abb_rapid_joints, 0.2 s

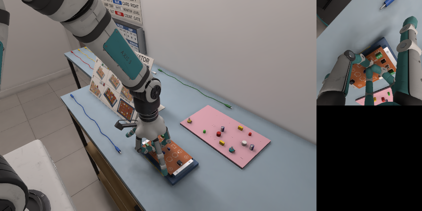R joints -12 21 129 1 30 12, 449 85 850, 0 0 -100, 100 -1 0, 8, tips 0 -12 133, 107 -35 135, 7 10 133, -7 10 133, -106 -34 134. Torso joints 653. Base. Camera 195 -317 1403, 47 64 -61, 77 -63 -7
MoveAbsJ [-12.0,21.3,129.1,0.6,29.7,12.3], vmax, fine, tool0;
g_MoveTo 8.4;
Set_thumb [0.0,-11.7,132.7];
Set_index [106.6,-34.5,134.8];
Set_middle [7.1,10.2,133.0];
Set_ring [-7.3,10.2,133.0];
Set_little [-106.2,-34.1,134.3];
Set_torso [652.8];
Set_base [0.0,0.0,0.0];

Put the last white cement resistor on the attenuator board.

MoveAbsJ [-12.0,22.0,129.0,0.8,29.2,12.2], vmax, fine, tool0;
g_MoveTo 6.0;
Set_thumb [0.0,-11.0,131.9];
Set_index [109.1,-34.7,132.7];
Set_middle [6.1,8.3,131.6];
Set_ring [-6.4,9.3,132.1];
Set_little [-106.3,-34.1,134.2];
